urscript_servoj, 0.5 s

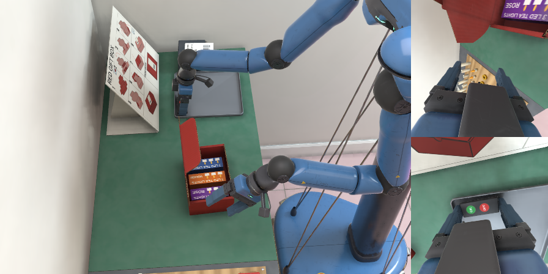R joints 15 26 58 2 -75 -16, 600 -345 20, 16 0 -99, 1 -100 0, 85. L joints -2 -16 124 -5 -60 -84, 493 221 177, 74 5 -67, -67 -4 -75, 82. Torso joints 759. Base. Camera 549 1071 1529, -1 -64 -77, -100 5 -3
servoj([0.2586, 0.4505, 1.0066, 0.0390, -1.3052, -0.2762]) # right
rq_move(25) # right
servoj([-0.0274, -0.2838, 2.1644, -0.0841, -1.0439, -1.4705]) # left
rq_move(32) # left
set_torso([0.759])
set_base([0.000, 0.000, 0.0000])

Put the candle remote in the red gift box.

servoj([0.2587, 0.4510, 1.0075, 0.0388, -1.3063, -0.2762]) # right
rq_move(33) # right
servoj([-0.0267, -0.2848, 2.1649, -0.0833, -1.0428, -1.4712]) # left
set_base([0.000, 0.000, -0.0002])
